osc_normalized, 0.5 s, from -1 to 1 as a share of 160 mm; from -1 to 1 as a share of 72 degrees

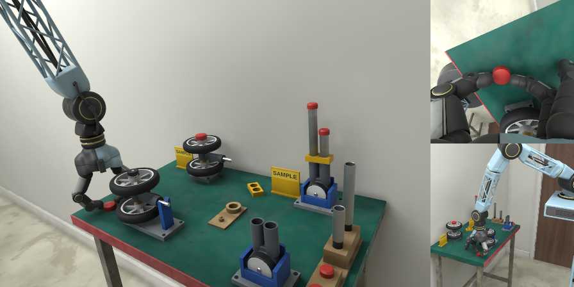R 560 319 14, 1 0 -100, 91 -42 1, 27, tips 0 -28 158, 30 107 170, 0 23 160, -30 107 169. Camera 163 -387 420, 74 58 -33, 59 -80 -11

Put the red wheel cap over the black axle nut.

[0.000, 0.003, 0.349, 0.000, 0.000, 0.000, 0.83, 0.000, 0.000, 0.000, 0.000, -0.051, 0.024, 0.000, 0.000, 0.000, 0.000, -0.051, 0.026]
